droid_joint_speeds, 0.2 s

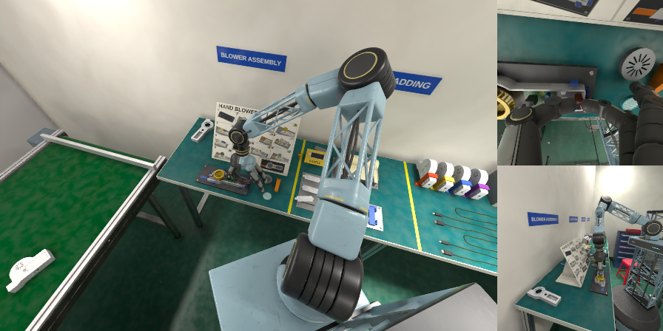R joints 45 63 56 117 117 -55 -3, 571 1 852, -21 3 -98, -58 -81 9, 6, tips 0 -18 158, 30 95 176, 0 12 160, -30 95 176. Torso joints 570. Camera 11 178 1715, 59 -21 -78, -33 -94 0

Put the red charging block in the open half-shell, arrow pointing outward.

[0.00, 0.00, 0.00, 0.00, 0.00, 0.00, 0.00, 0.98, 0.000, -0.030, 0.014, 0.000, 0.000, 0.000, 0.000, 0.043, 0.024, 0.000, 0.000, 0.000, 0.000]
